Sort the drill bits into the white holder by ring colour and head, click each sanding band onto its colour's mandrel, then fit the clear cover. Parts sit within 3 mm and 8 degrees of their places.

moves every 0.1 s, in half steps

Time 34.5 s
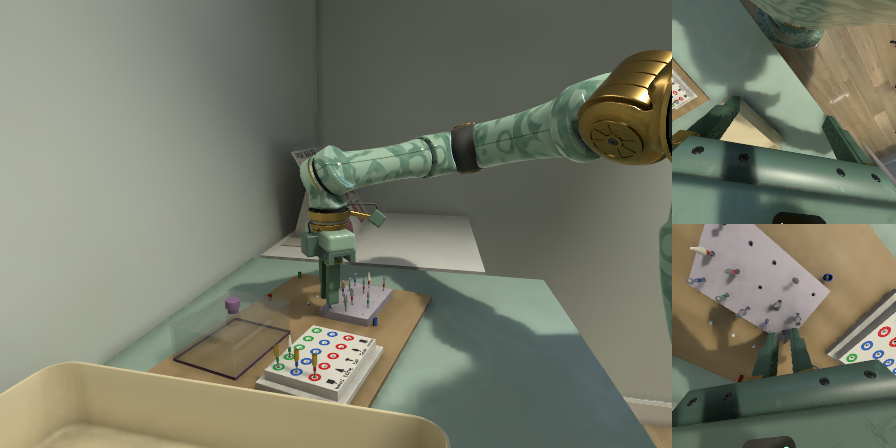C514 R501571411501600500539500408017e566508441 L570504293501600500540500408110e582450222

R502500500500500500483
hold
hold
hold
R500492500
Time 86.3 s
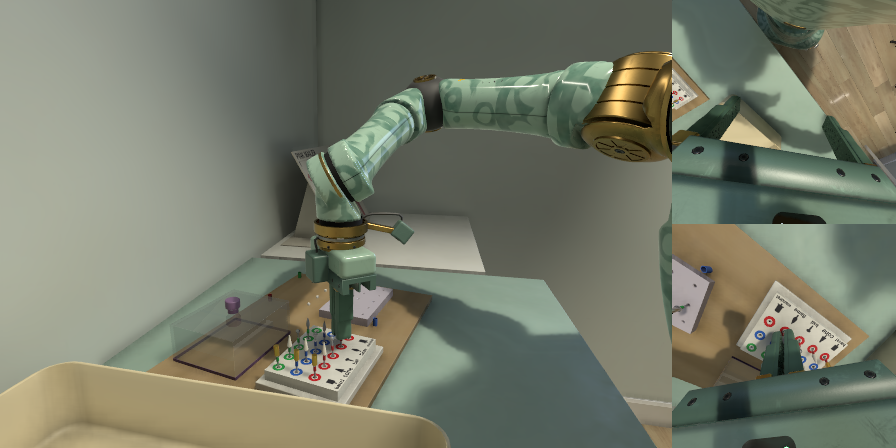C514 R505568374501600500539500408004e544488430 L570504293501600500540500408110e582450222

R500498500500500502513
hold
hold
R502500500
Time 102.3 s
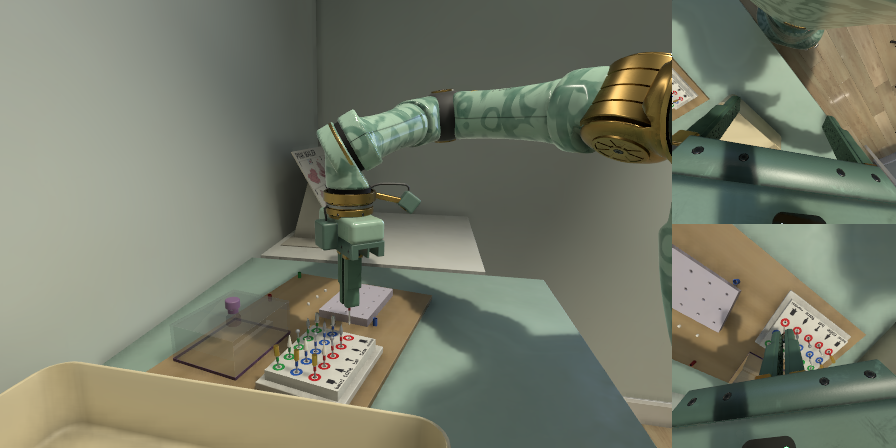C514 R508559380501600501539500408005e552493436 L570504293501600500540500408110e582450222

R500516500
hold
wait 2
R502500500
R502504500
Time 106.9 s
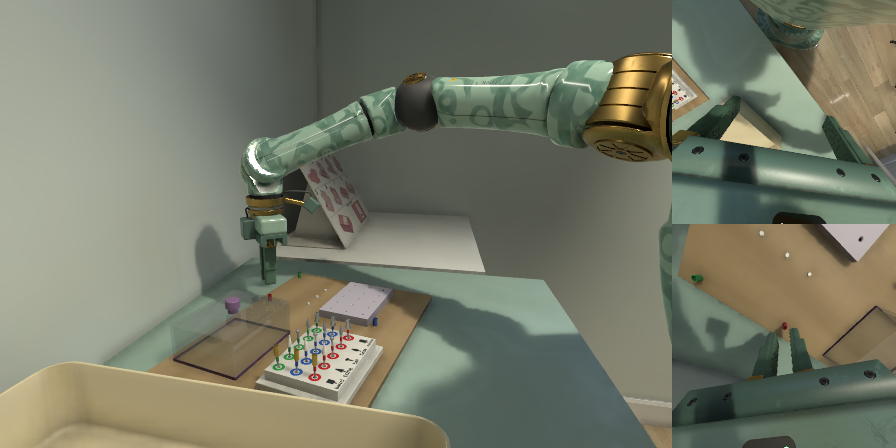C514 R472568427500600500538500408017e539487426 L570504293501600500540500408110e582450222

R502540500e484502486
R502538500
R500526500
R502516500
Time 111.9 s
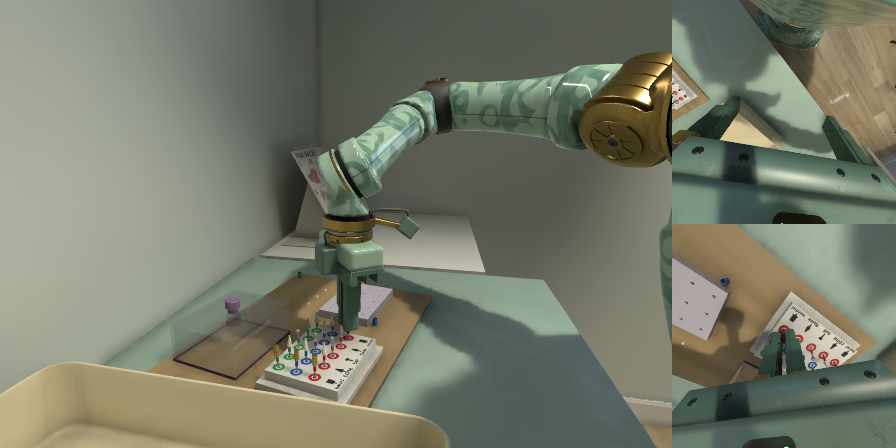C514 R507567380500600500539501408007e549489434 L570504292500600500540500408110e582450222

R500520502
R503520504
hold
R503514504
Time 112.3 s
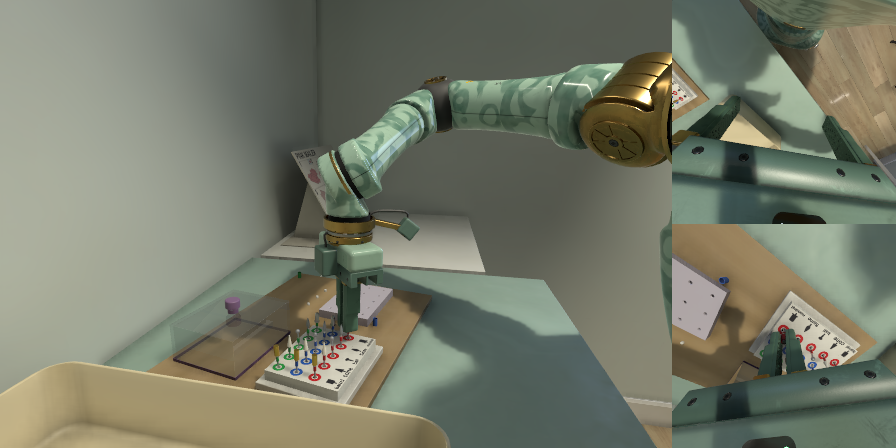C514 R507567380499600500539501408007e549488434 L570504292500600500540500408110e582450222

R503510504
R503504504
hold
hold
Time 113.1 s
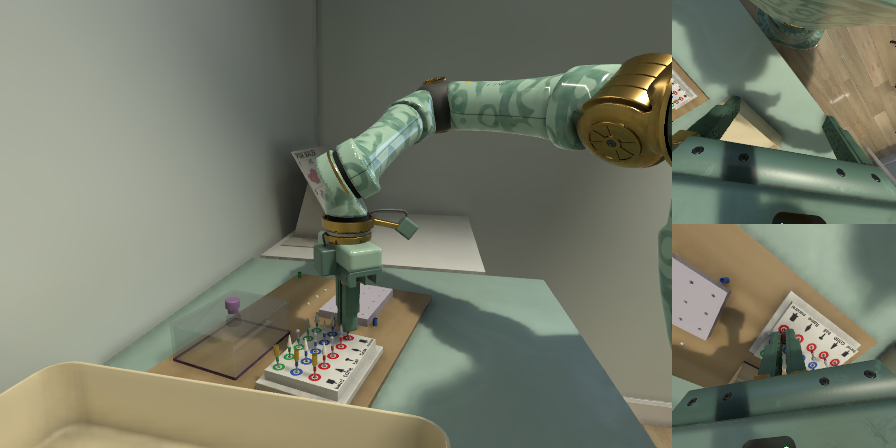C514 R507567380500600500539500408007e549488434 L570504293501600500540500408110e582450222

hold
R502500500500500500510
hold
hold
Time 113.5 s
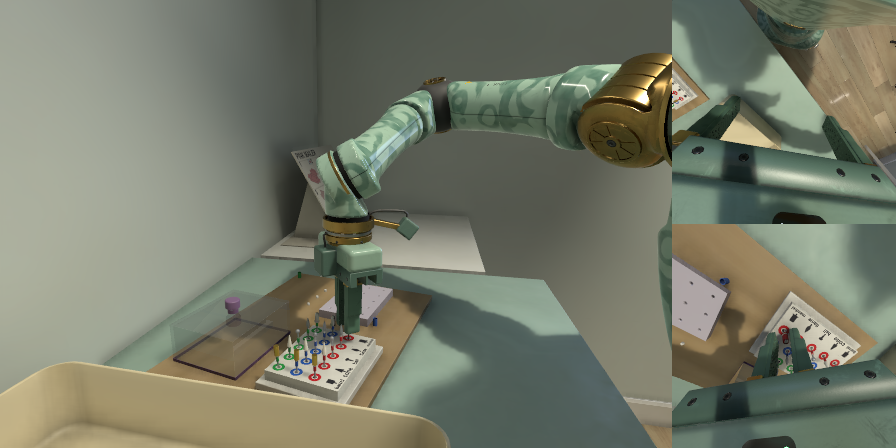C514 R507568380500600500539500408017e549488434 L570504293501600500540500408110e582450222

hold
R500486502
R502464502
R513456518498510500500
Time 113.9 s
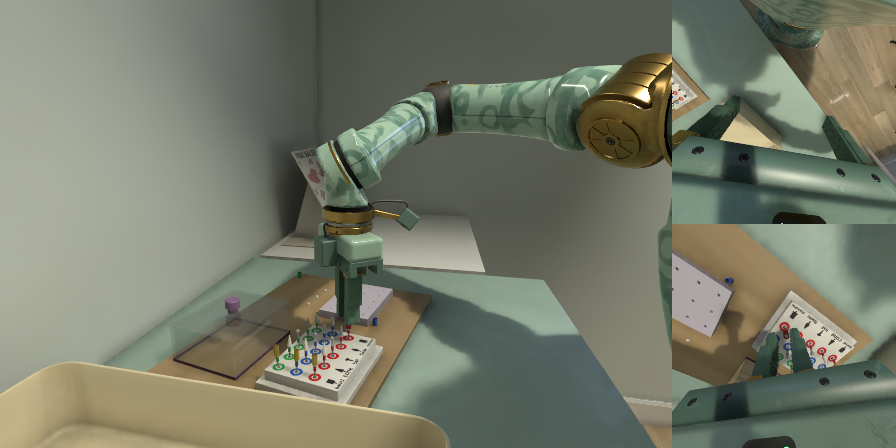C514 R508563380500600500539500408017e550489435 L570504293501600500540500408110e582450222

R528466542500524498500
R534484552500534498500
R524496541502538500500
R514502524502540500500
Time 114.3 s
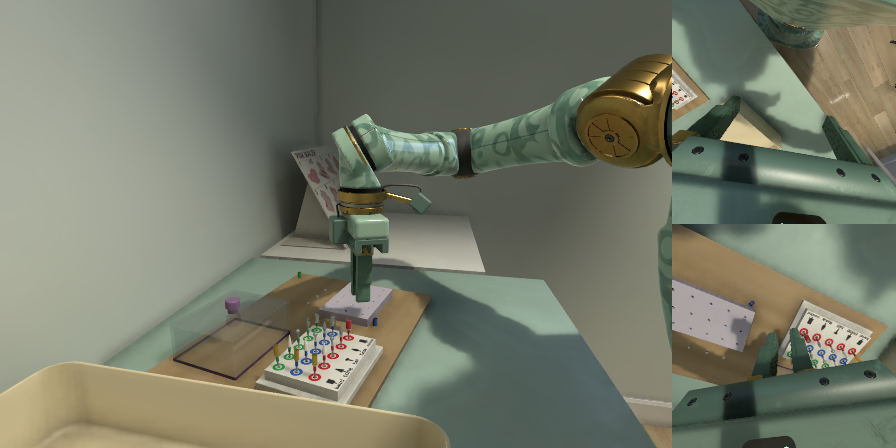C514 R513560389500600500516500401017e564510439 L570504293501600500540500408110e582450222

R510502517502540500500
R510502517500540498500
R511502519500538500500
R510502517500538500500
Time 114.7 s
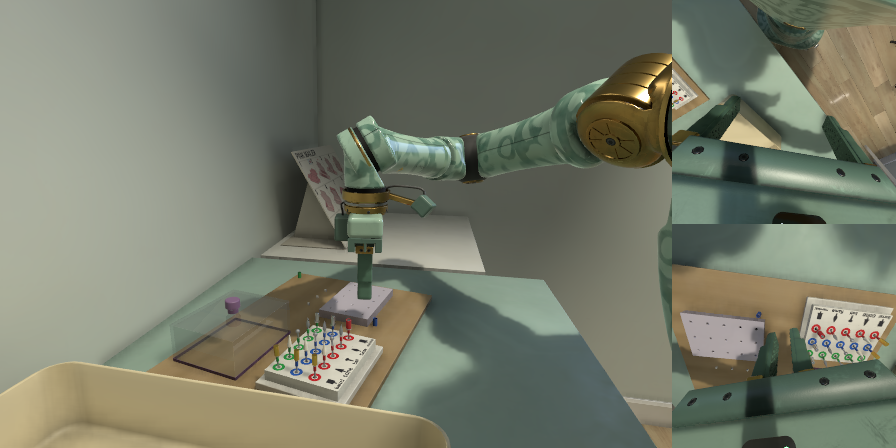C514 R514560392500600500491500400017e568512440 L570504293501600500540500408110e582450222

R510500515502538500500
R518512526502540498500
R529536546500538500500
R529544548500530500500
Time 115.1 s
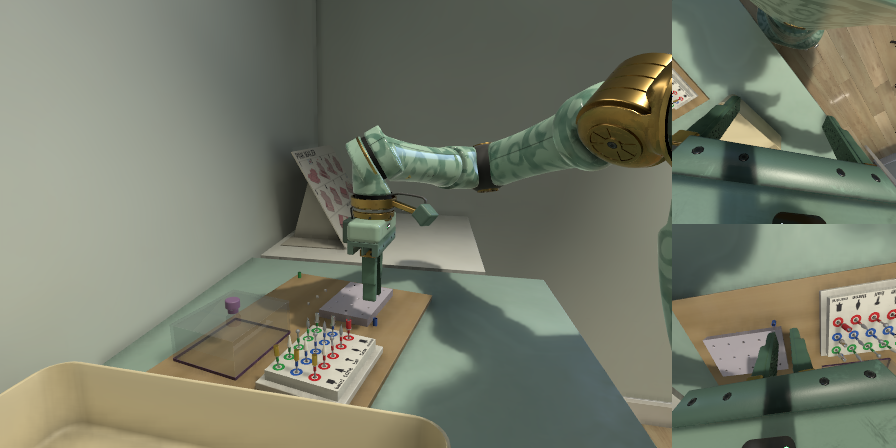C514 R519565399500600500461500408017e575517441 L570504293501600500540500408110e582450222

R518532530500516500500
R505514509
hold
R502500500
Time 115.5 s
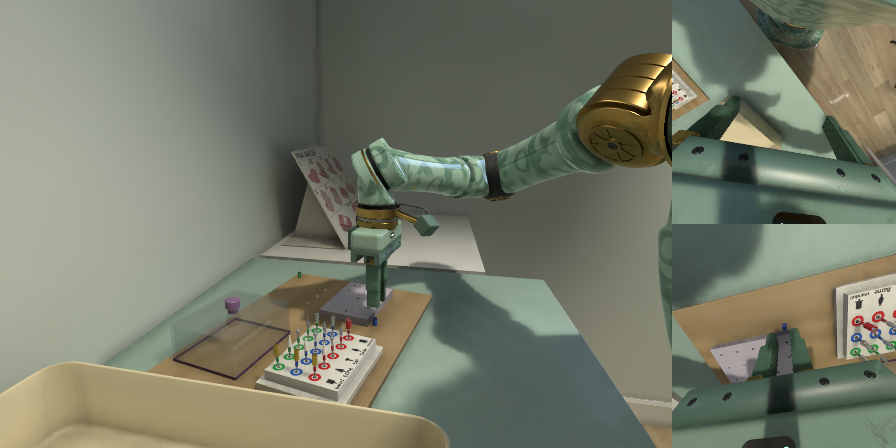C514 R520568402500600500457500410017e580521440 L570504293501600500540500408110e582450222

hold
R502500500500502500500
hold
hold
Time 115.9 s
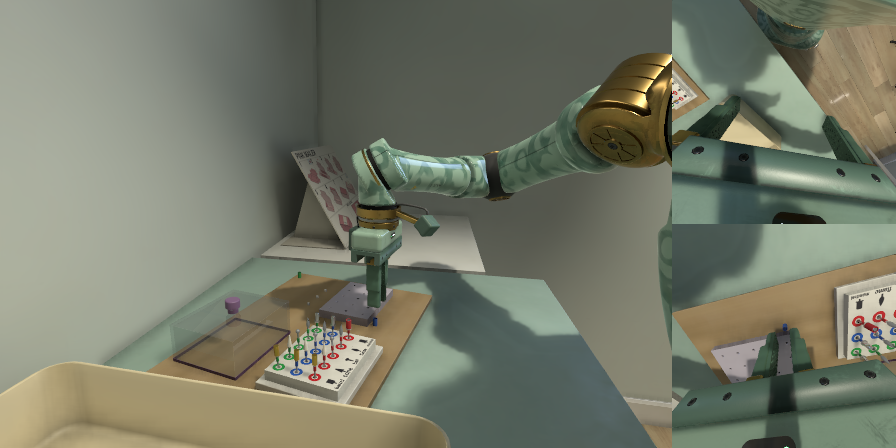C514 R520568402500600500456500410017e581521440 L570504293501600500540500408110e582450222

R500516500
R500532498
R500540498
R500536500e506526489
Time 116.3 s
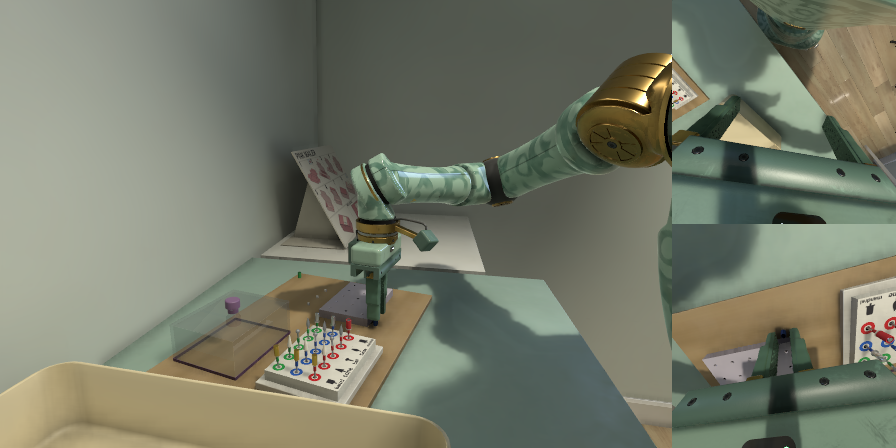C514 R520575401501600500456500410017e581523440 L570504293501600500540500408110e582450222

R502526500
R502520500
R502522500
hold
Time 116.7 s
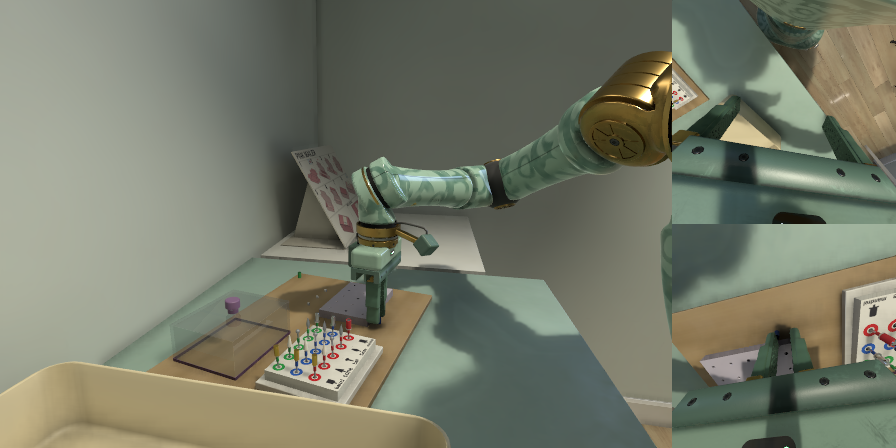C514 R520575401500600501457501410018e581524439 L570504292500600500540500408110e582450222

hold
R502498500
R504476501
R505460507
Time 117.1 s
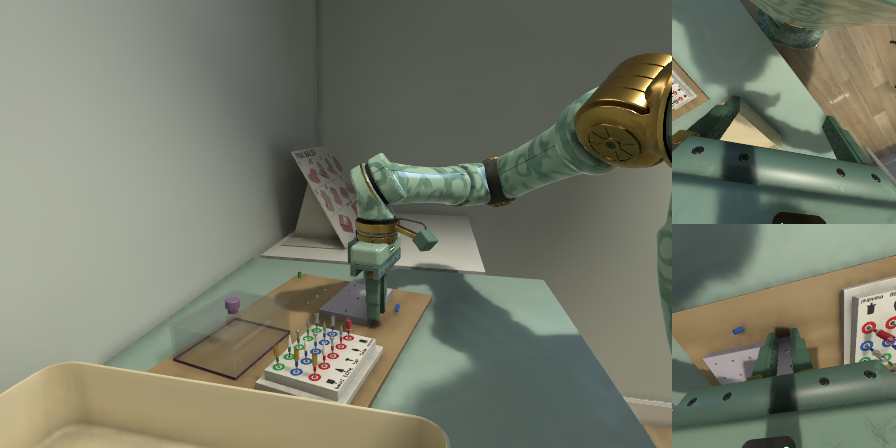C514 R520572402501600500456500410017e581523440 L570504293501600500540500408110e582451222

R510458511
R508474511
R505490505
hold
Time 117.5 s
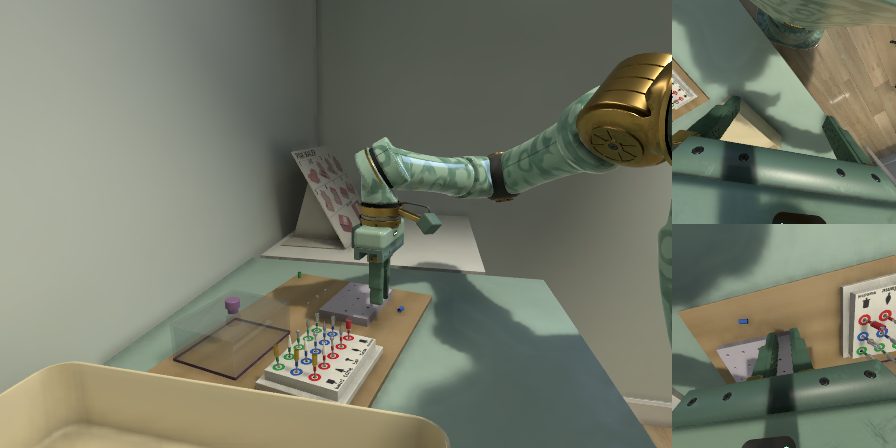C514 R521568404500600500456500410017e583521441 L570504293501600500540500408110e582450222

hold
hold
R505500503503486492500
R509500507505474481500
R513498508507468477500e464470505
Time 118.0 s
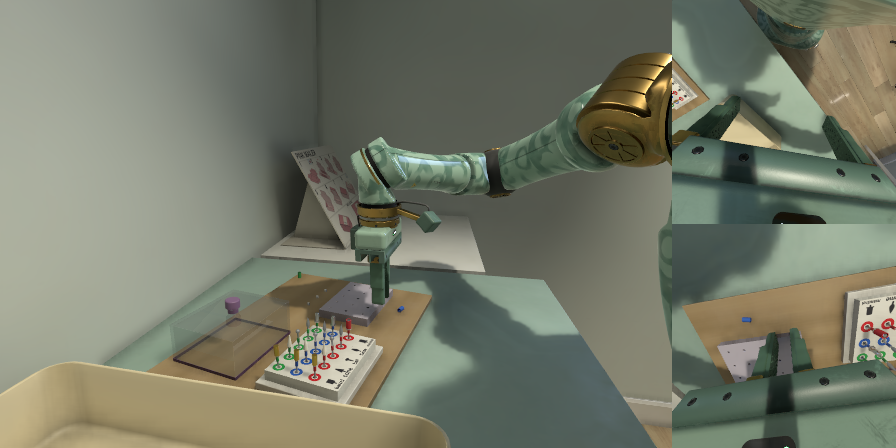C514 R522568404504600501462503407017e580518441 L570504293501600500540500408110e582450222

R513498508505468477500
R513498508505468477500
R513498508507468477500
R511498508505468477500
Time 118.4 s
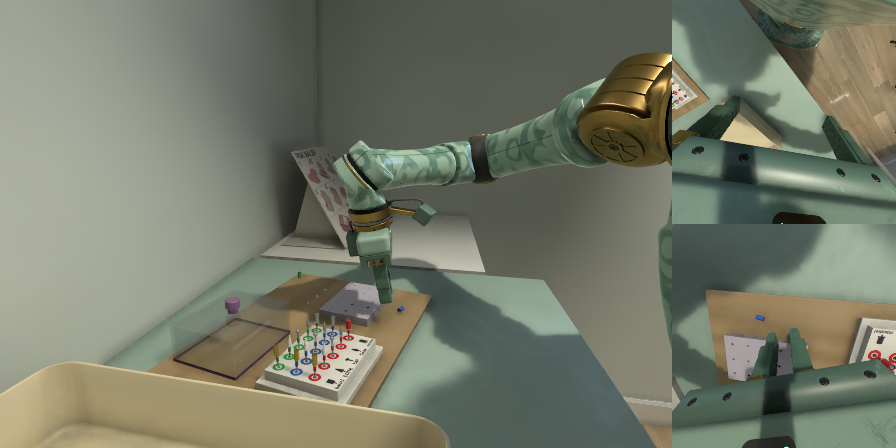C514 R525568406520598508486511402017e573512442 L570504293501600500540500408110e582450222

R511498508505468477500
R512498510505468477500
R512498510507468477500
R512498510507468477500
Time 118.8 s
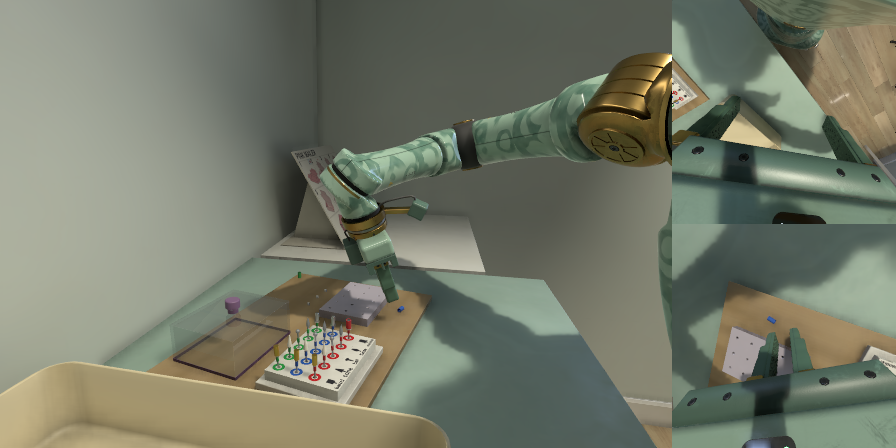C514 R527567408534592520514516402017e565505441 L570504293501600500540500408110e582450222

R511496508505468477500
R512496510505468477500
R510496511505468477500
R510496511505468477500
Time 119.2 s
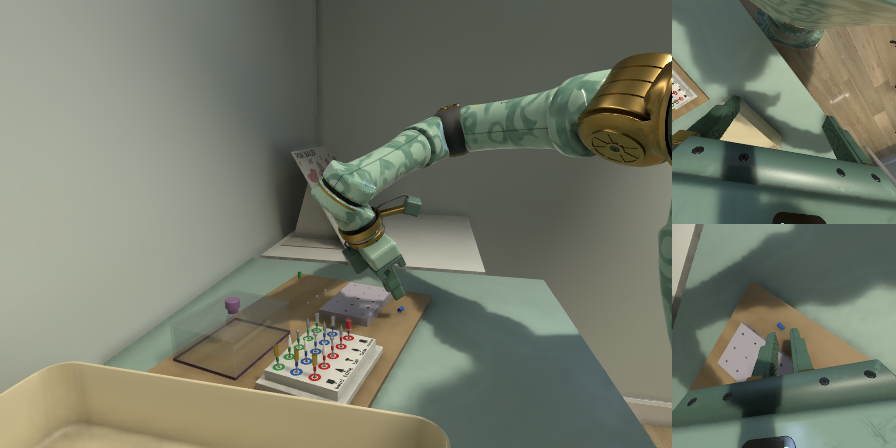C514 R529567410543584532539515409017e557498438 L570504293501600500540500408110e582450222

R510496511505468477500
R510496511507468477500
R508496511507468477500
R508496511505468479500
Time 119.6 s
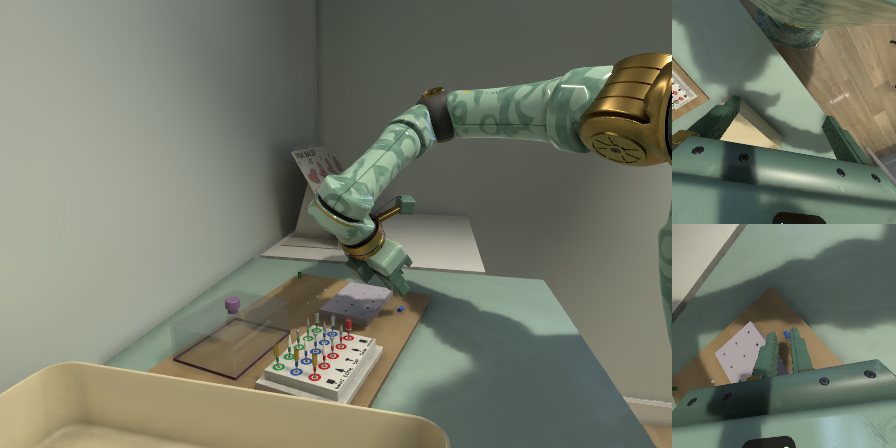C514 R531566413547575547561510422017e549492434 L570504293501600500540500408110e582450222

R508496511505468479500
R508496511505468477500
R505498509505470479500
R505510505504482485500
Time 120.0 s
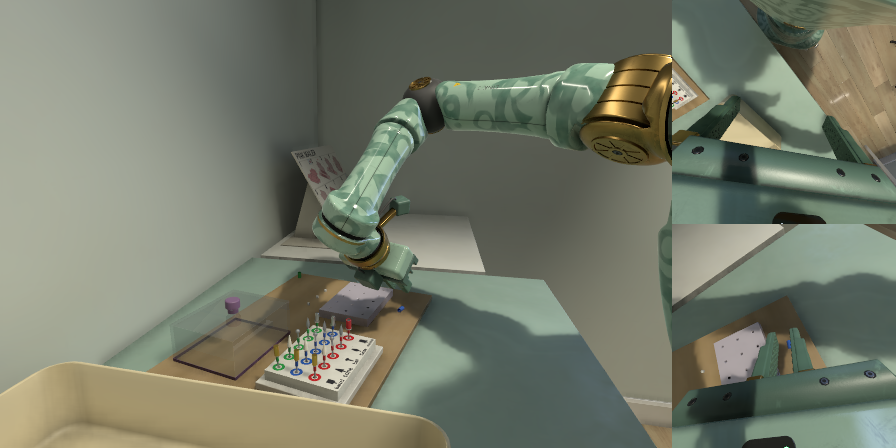C514 R532566415547566558577502436017e543488429 L570504293501600500540500408110e582450222

R502522502
R500532500e477498481
R500532500498500502500e479496481
R500520500
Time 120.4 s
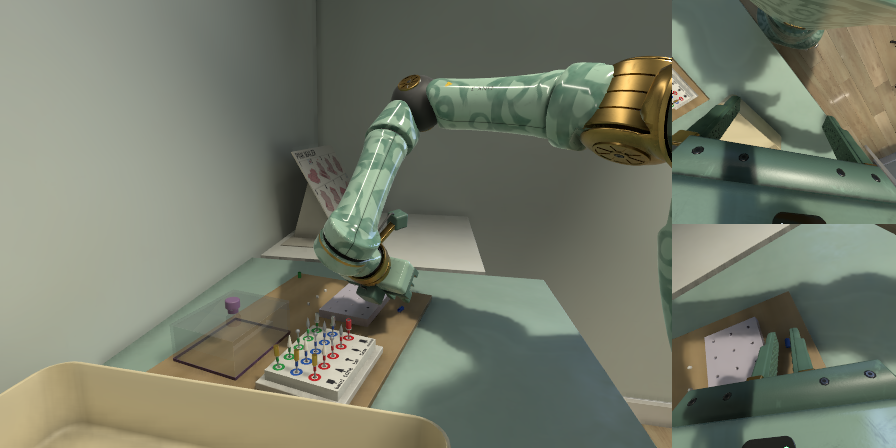C514 R532571415546564562580500440017e538488425 L570504293501600500540500408110e582451222

hold
R502502500
hold
hold
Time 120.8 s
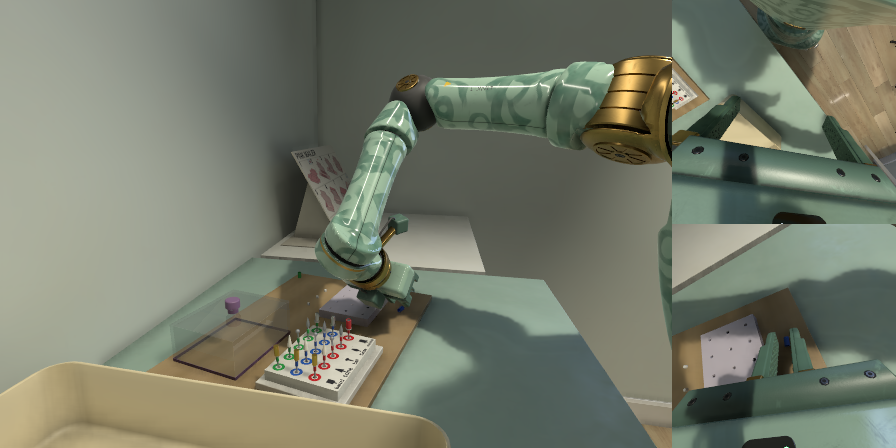C514 R532573415546564561580500440017e537488425 L570504293501600500540500408110e582450222

hold
R502502500
R502508502
R502510502
R502510500e491496491
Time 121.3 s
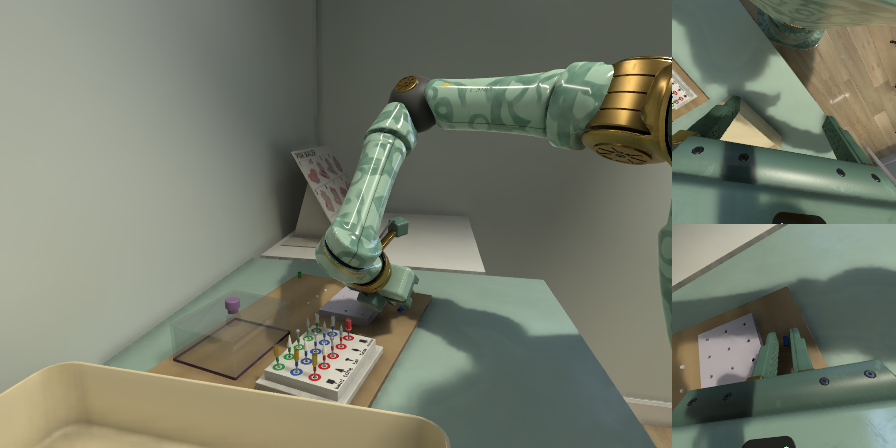C514 R533574415546564561580500440017e537488424 L570504293501600500540500408110e582450222

R502508500e488492488
R500506500
R500504500
R500504500
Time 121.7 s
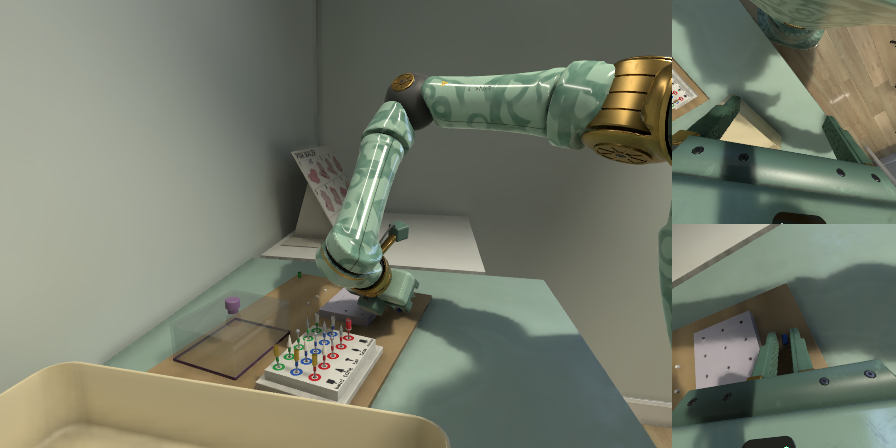C514 R533576415546564561580500440017e535487423 L570504293501600500540500408110e582450222

R500504500
hold
R502498500
hold
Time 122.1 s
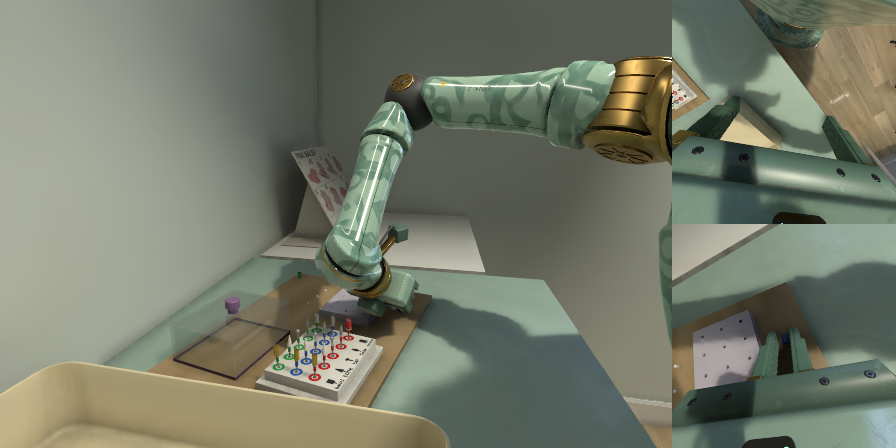C514 R533576415546564561580500440017e535487422 L570504293501600500540500408110e582450222

hold
R500500500
hold
hold
R500498500500496500500
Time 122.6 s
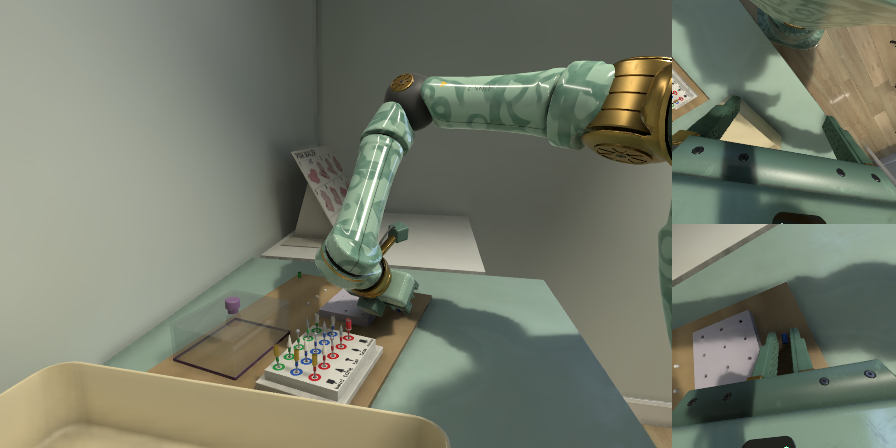C514 R533576415546564561580500440017e535488422 L570504293501600500540500408110e582450222

R500498500500492500500
hold
R502498500500496500500
hold
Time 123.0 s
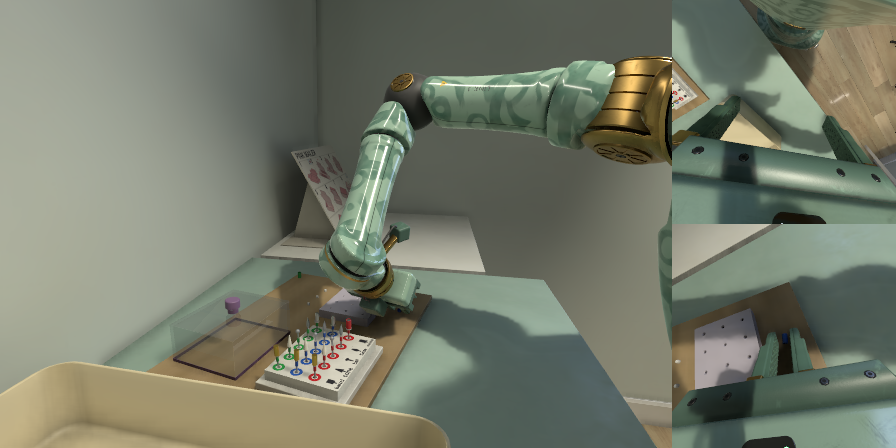C514 R533576415543564563582500443017e535487422 L570504293501600500540500408110e582450222

R502500500
R500500500500500500483
hold
hold
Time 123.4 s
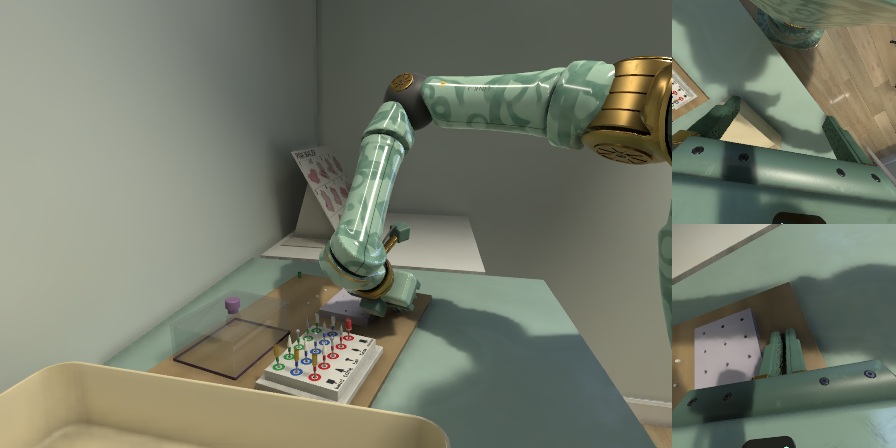C514 R533576415543564563583500444007e535487422 L570504293501600500540500408110e582450222

hold
R502496500
R502482500
R502466500
R502452500
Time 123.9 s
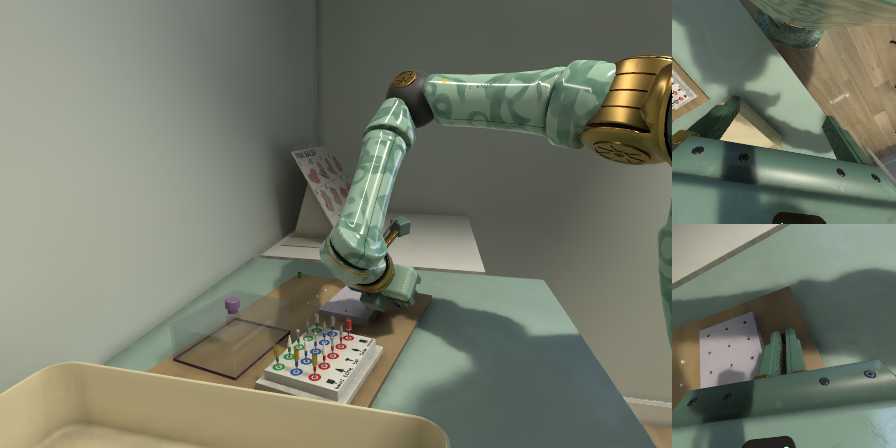C514 R533572415543564563583500444007e536486424 L570504293501600500540500408110e582450222

R502450500498500500500
R500468498489500506500e550506537
R497490496476500514500e578550565
R499504492468498519500e612612573
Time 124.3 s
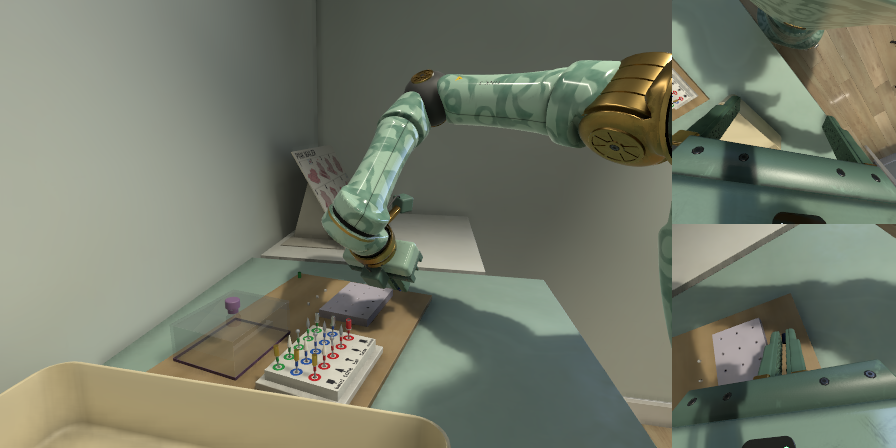C514 R532566414540572557583499444007e547488432 L570504292501600500540500408110e582450222

R496510488467496521500e617638556
R494510489467496521500e604616532
R495504491467496521500e587580514
R497504492467498521500e580562507
